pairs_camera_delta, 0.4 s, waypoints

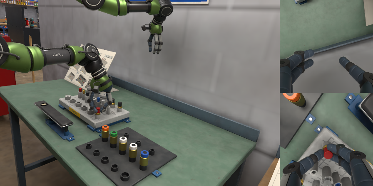R -177 69 878, -17 93 33, -99 -16 -4, 6, tips 0 -12 144, 12 10 146, -12 13 146. L 75 -239 1132, -8 95 31, -39 -32 86, 53, tips 0 36 146, 12 -34 147, -12 -34 147. Base. Camera 440, 9 -94 -32

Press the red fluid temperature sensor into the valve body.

R: position x=-2 y=+12 z=+4 grip=-6 thumb thumb_x=+0 thumb_y=+17 thumb_z=-8 index index_x=+0 index_y=-14 index_z=-6 middle middle_x=+0 middle_y=-15 middle_z=-6 | L: position x=+0 y=+0 z=+0 rotation rx=+0.0 ry=+0.1 rz=+0.1 grip=+1 thumb thumb_x=+0 thumb_y=+1 thumb_z=+0 index index_x=+0 index_y=+0 index_z=+0 middle middle_x=+0 middle_y=-1 middle_z=+0 | base forward=+0 left=+0 turn_left=+0.0
